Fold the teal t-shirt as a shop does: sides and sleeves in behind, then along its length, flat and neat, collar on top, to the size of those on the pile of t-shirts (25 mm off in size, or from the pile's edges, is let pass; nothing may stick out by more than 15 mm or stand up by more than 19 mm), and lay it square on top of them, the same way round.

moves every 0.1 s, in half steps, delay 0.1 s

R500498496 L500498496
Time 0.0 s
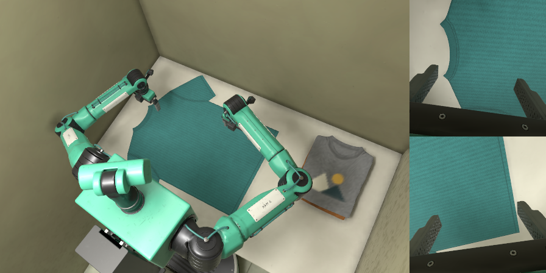C563 R482878438500600500581500442110e531832359 L373902495500600499581500441110e299856440

E490497
E465489
L500496498 E431479
E402470
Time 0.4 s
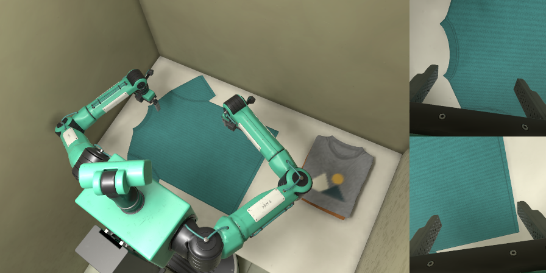C563 R482878438500600500581500442110e531832359 L373903495500600499581500441110e299856440

E387465
E390466
E413473
E447484
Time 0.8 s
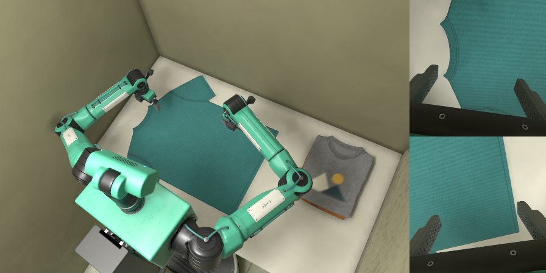C563 R482878438500600500581500442110e531832359 L373902495500600499581500441110e299856440

hold
hold
hold
hold
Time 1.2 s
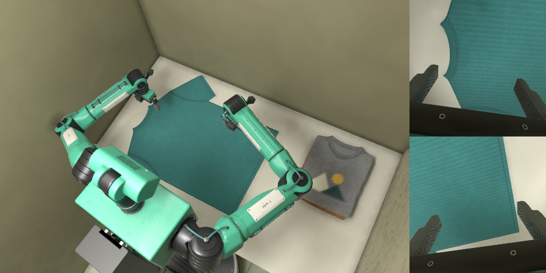C563 R482878438500600500581500442110e531832359 L373902495500600499581500441110e299856440

L500498497
hold
R502498499500502500460 L503498498500502500460
R506500501500506500460 L510494503500508500460
R511500505500510500460 L515492507500514500460
R514500505500512500460 L520492510500518500460
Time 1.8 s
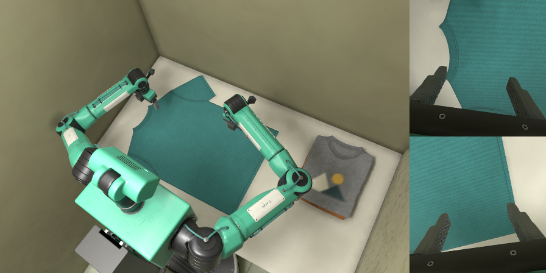C563 R483878438500600500579500439071e531832359 L375902496500600499578500438076e300856440

R515500507500516500472 L524490512500522500467
R516500508503518500500 L527490513502524499500
R516500508503518500500 L528488514503524500500
R518500507500518500500 L529488513501526502500
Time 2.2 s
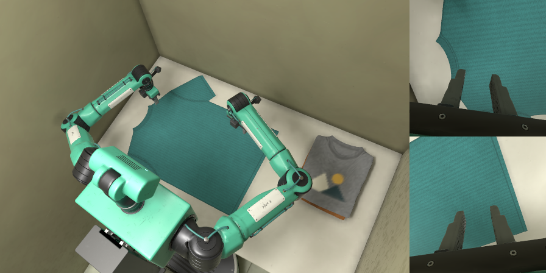C563 R486879441500600501571501430036e531832359 L380901499500600499567499425036e305856444

R519500509500520500500 L531488515500528500500
R520500510500522500500 L532488516500530500500
R521500512500522500500 L533486518500530500500
R521500512502522499500 L536486518502532499500
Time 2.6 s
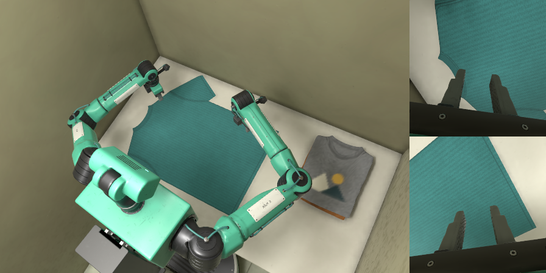C563 R491879443500600500559500419036e531832360 L387898503499600499549500413036e312856448

R523500511502524499500 L536486518502532499500
R523500511500524500500 L537486520500532500500
R524502512500524500500 L540486521500534500500
R524502512500526500500 L537486520502534499500
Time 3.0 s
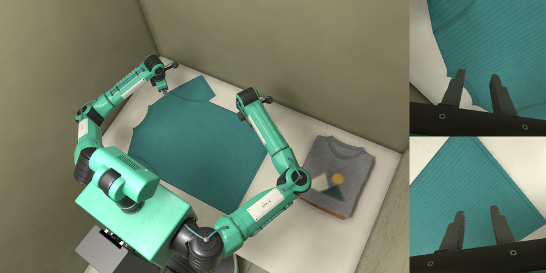C563 R496880447500600500544500410036e530832360 L395896508500600499525499403036e320855453

R524500512500526500500 L538484522502536499500
R524500512502526499500 L538484522501536502500
R525500514503526500500 L540486521501536502500
R525502514501526502500 L540486521502536499500
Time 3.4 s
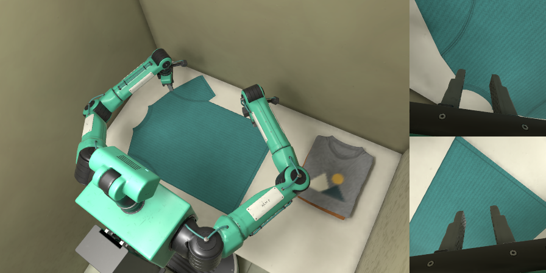C563 R501881450500600500524500403036e529832362 L404893514499600499497499400036e329853458

R524502512500526500500 L540484521502536499500
R524500512502526499500 L538484522500534500500
R524500512502526499500 L540486521500534500500
R524500512500524500500 L540486521502536499500
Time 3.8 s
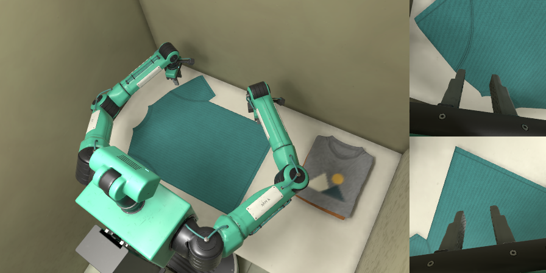C563 R507881454500600500504500400036e528832363 L412891519499600499470499405036e339850462

R522500514500524500500 L537486520502534499500
R522500514500524500500 L536486519502534499500
R523500511502524499500e487506512 L536484518502534499500
R521500509502524499500 L536486518501532502500
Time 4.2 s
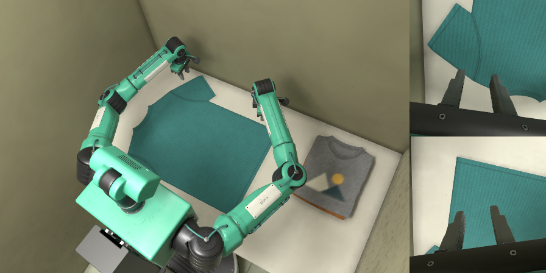C563 R512882457500600500486500401036e527831365 L421888524500600500446500416036e348846465

R521502509500522500500 L535486517501530502500
R520500510500520500500 L533488515502528499500
R518500511502520499500 L531488515502528499500
R517500510502520499500 L528488514500526500500
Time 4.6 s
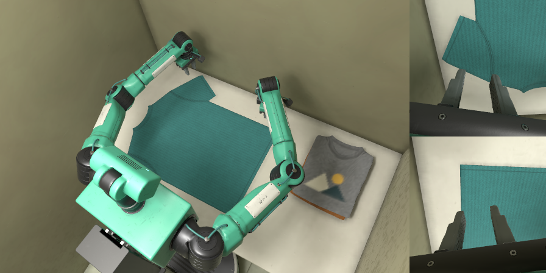C563 R516883460500600500469500405036e525831367 L428886529500600500428500431036e357842467

R518500507500518500500 L527488513500524500500
R516500505500516500500 L527488513502522499500
R514498505502516499500 L525490511502522499500
R512498506502514499500 L519492509501520502500
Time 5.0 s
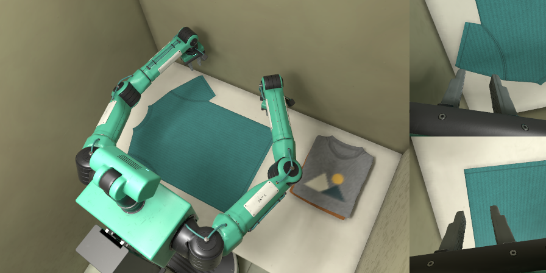C563 R520883463500600500456500410036e523830369 L434884533500600500416500445036e366838468

R511498505500510500500 L516490505501516502500
R504500499500506500500 L508494501502508499500
L502496499
R499498496
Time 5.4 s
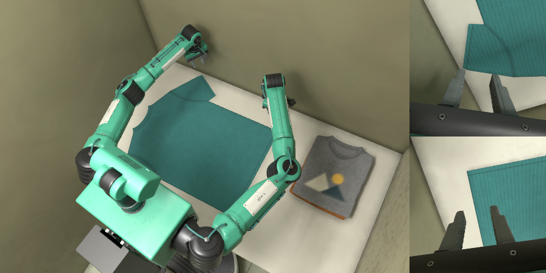C563 R522884464500600500450500413036e522830370 L437884534500600500411500454036e371835468

hold
hold
hold
R501498494 L501496494
L501496492
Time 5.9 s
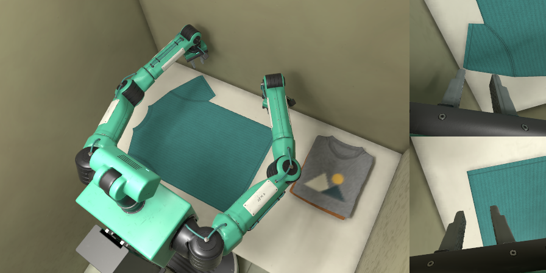C563 R522883464500600500450500413036e522830370 L437883535500600500411500454036e370835468

hold
R499496496
hold
hold
R499502496 L500500497
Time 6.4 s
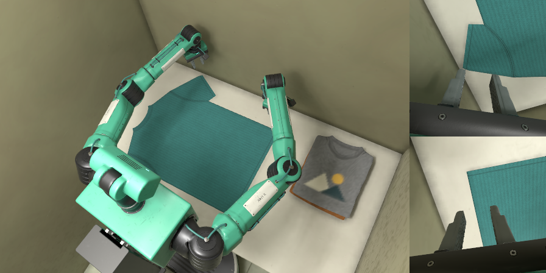C563 R522883464500600500450500413036e522830370 L437883534500600500411500454036e370835468

R499510496e493512508 L500508497e514504499
R499520496e493524508 L499518496e514518499
R500530497e493532508 L499530496e513528501
R499538498e493538508 L500538497e514534499
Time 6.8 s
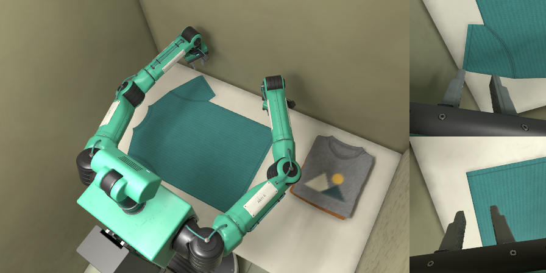C563 R522887463500600500450500413036e522833370 L437887534500600500411500454036e370837468

R499546498e493542508 L499546498e513540498
R500546497e493542508 L499544496500500500500e513540498
R499538496e495540506 L499538496e512538499
R499538496e495542506 L499538496e512538499
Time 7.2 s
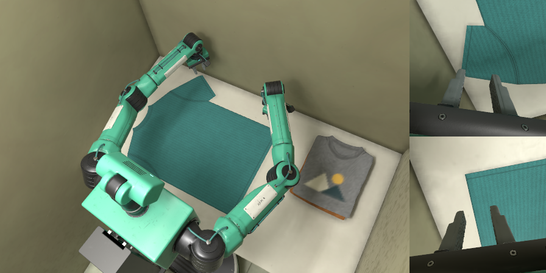C563 R522897464500600500450500413036e522842370 L437897534500600500411500454036e371847468

R500540497e493542508 L499540496e512540499
R500540497e493542508 L500540497e513538498
R500540497e495542506 L500540497e513538498
R499542496e495542506 L499538496e512540499
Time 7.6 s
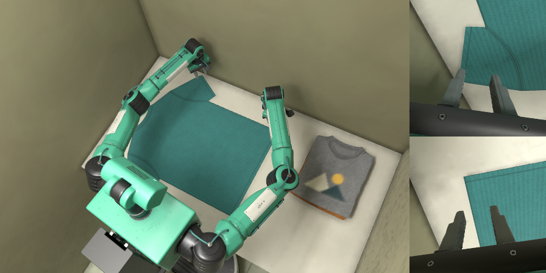C563 R522907464500600500450500413036e522851370 L437907534500600500411500454036e371856468

R499540496e495542506 L499538496e512540499
R500538497e493540508 L498538497e512538499
R500538497e493540508 L499538496e512536499
R500536497e495538506 L500536497e512536499
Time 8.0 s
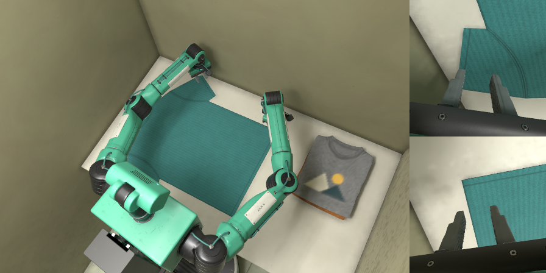C563 R522916463500600500450500413036e522861370 L437916534500600500411500454036e371866468

R499538496e495540506 L500538497e512538499
R499538496e495542506 L500538497e512538499
R500540497e492542506 L499540496e512538499
R500538497e493538508 L499536496e512536499
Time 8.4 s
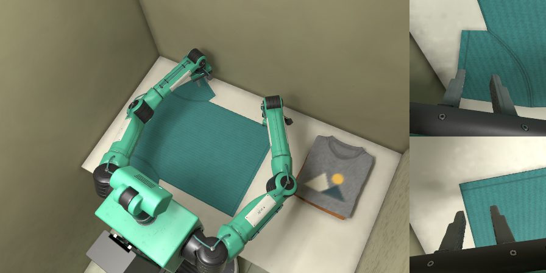C563 R522925463500600500450500413036e522870370 L437925534500600500411500454036e371875468

R498534497e495536506 L500532497e512534499
R499526498e495534506 L500526497e510532500
R500518497e495528506 L499518496e510526500
hold
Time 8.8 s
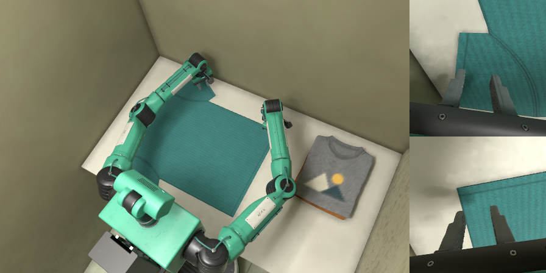C563 R522933464500600500450500413036e522878370 L437933534500600500411500454036e371883468

hold
hold
hold
hold
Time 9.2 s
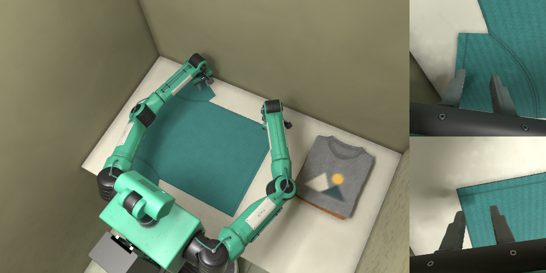C563 R522933463500600500450500413036e522880370 L437933534500600500411500454036e371884468

R500508500 L500506500
R500514500 L501512504
R500518500 L500518507
R503520500 L499520508
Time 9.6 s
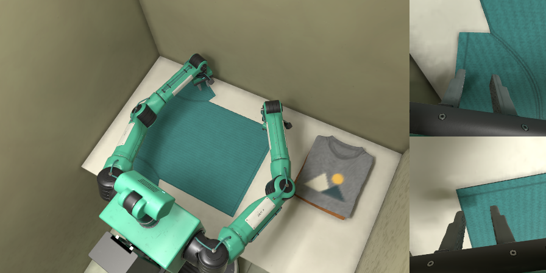C563 R522935464500600500450500413036e522880370 L437935535500600500411500454036e372885468

R504524502 L499522508
R501524502 L501524509
R501524502 L501524509
R501522502 L500520507
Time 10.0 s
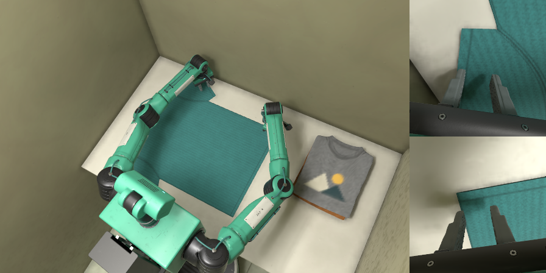C563 R522941465500600500450500413036e520882371 L437941538500600500411500454036e375885467

R501520502 L502516506
R500514500 L501514504
R502506499
R500500497 L498500497
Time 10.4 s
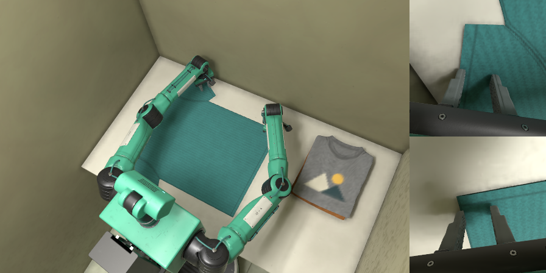C563 R523945466500600500450500413036e518884373 L438945540500600500411500454036e379884466

hold
hold
R500504497 L501504494
R500508497 L501508494
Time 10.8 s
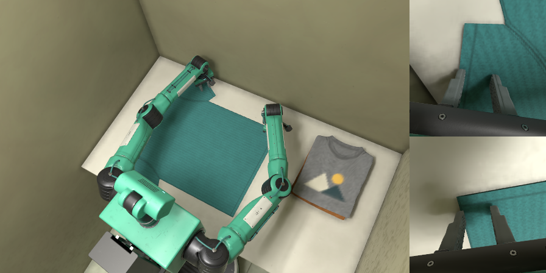C563 R523945466500600500450500413036e518884372 L437945540500600500411500454036e379884466

R499506498 L499504496
hold
hold
L499498496
hold
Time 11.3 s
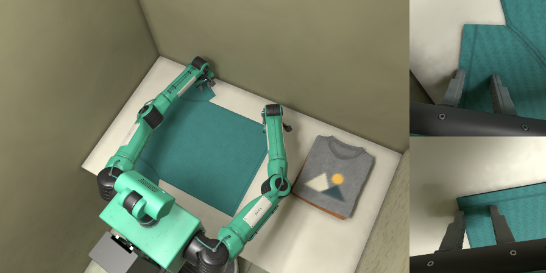C563 R523947466500600500450500413036e517884373 L438947540500600500411500454036e380885466

R499500496 L499500496
R499502496 L499502496
R500502497
hold
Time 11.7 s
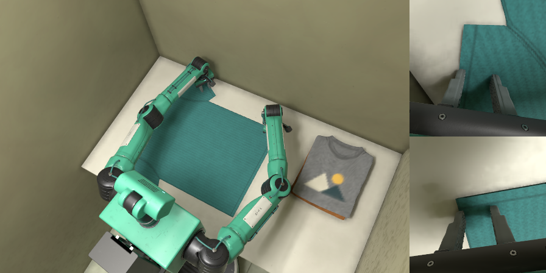C563 R523947466500600500450500413036e517884373 L438947540500600500411500454036e380885466

hold
hold
R499502498 L499502496
R499504498
hold
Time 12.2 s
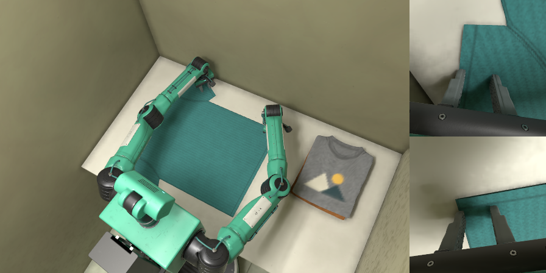C563 R523948466500600500450500413036e517885373 L438947540500600500411500454036e380885466

hold
R498502494500500500490 L495502494500500500490
R496502491500500500490 L492502493500500500490
hold
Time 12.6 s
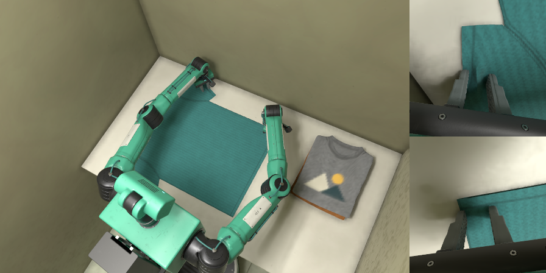C563 R522948465500600500450500413026e517885373 L437947539500600500411500454026e380885466

hold
R499502496 L496502495
hold
L496502495498500501503
R499502496500500500503
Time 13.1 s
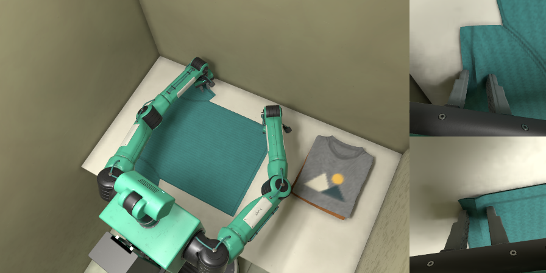C563 R522948465500600500450500413026e518885372 L437947539500600500411500454026e378886466

L498502497500500500497
R499502496500500500497
hold
hold
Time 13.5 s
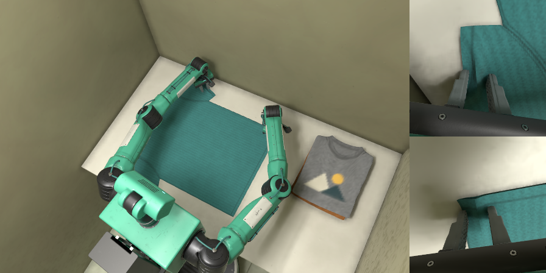C563 R522948465500600500450500413026e518885372 L437947539500600500411500454026e379886466

R498502494501500502492 L495502496500500500492
R496502491 L491502494
hold
hold
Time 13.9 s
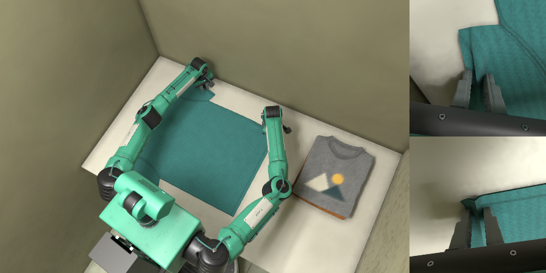C563 R522948464500600500450500413018e519885371 L436947539500600500411500454018e377886466

hold
hold
R499502491500500500494 L492502493501500502494
R497502490 L490502493
hold
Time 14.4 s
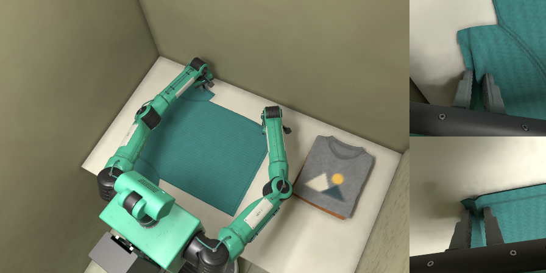C563 R522948464500600501450500413016e519886370 L436947539500600501411500454012e376887466

R498502494
R499502496
hold
hold
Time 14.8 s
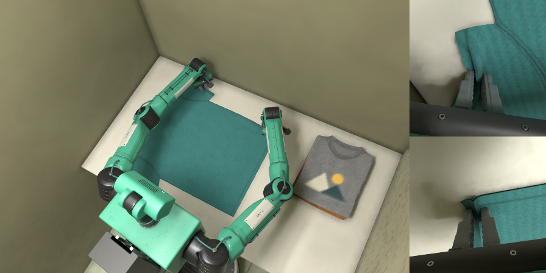C563 R521948463500600501450500413012e520886370 L435947538500600501411501454012e375887466

hold
R497502492499500498494 L494502495498500501494
R496502491499500498494 L490502493498500501494
R499502491500500500500
hold
